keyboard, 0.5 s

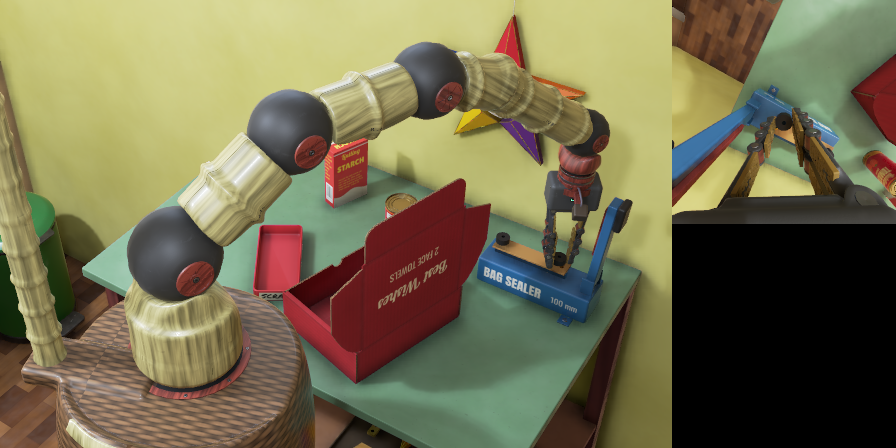R 415 1277 1430, -2 100 1, -100 -2 2, 27. Base. Camera 1425, 0 64 77, 100 1 0

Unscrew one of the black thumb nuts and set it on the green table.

> a24 f4 s44 k1 e20 x10
